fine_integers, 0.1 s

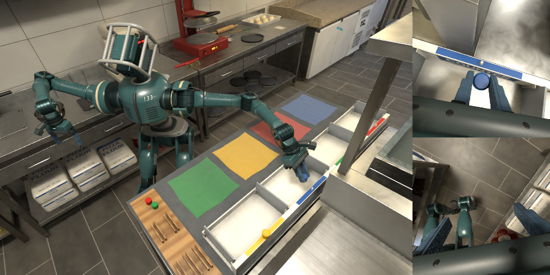R 312 -323 183, 0 0 -100, 0 -100 0, 110. L 353 774 109, 34 46 -82, 81 -58 1, 27. Base. Camera 1000 552 876, -73 -19 -65, -18 98 -9
31173,-32251,18344,-31415,7,-7,11000,35289,77445,10860,-24562,-12638,-7830,2676,0,0,0

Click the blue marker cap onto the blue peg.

31178,-32258,18349,-31416,8,-2,11000,36226,78759,9765,-24531,-12642,-7824,4,-16,4,0
